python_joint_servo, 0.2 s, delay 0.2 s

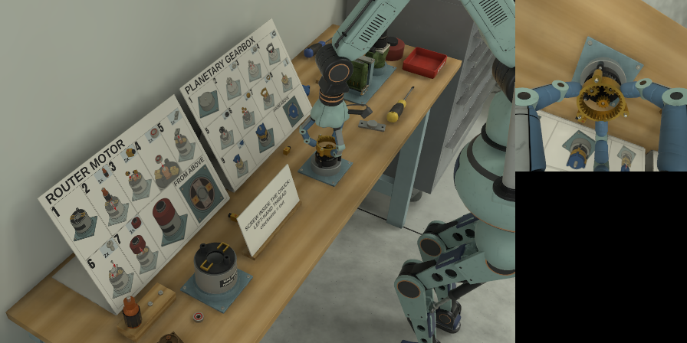R joints -33 24 115 -14 35 -40, 351 230 80, 2 -6 -100, 8 100 -5, 53, tips 0 -35 140, 30 17 138, -29 18 137. Torso joints 256. Base. Camera -172 1388 1086, 40 -64 -66, -84 -54 0
arm.servo_j([-0.584, 0.419, 2.013, -0.247, 0.610, -0.704])
arm.gripper.move(0.053)
arm.move_thumb(0.000, -0.035, 0.140)
arm.move_index(0.030, 0.017, 0.138)
arm.move_middle(-0.029, 0.018, 0.137)
torso.move(0.256)
base.move(0.000, 0.000, 0.000)

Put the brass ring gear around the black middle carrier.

arm.servo_j([-0.585, 0.447, 2.024, -0.277, 0.566, -0.680])
arm.gripper.move(0.038)
arm.move_thumb(0.000, -0.024, 0.136)
arm.move_index(0.018, 0.009, 0.133)
arm.move_middle(-0.017, 0.010, 0.133)
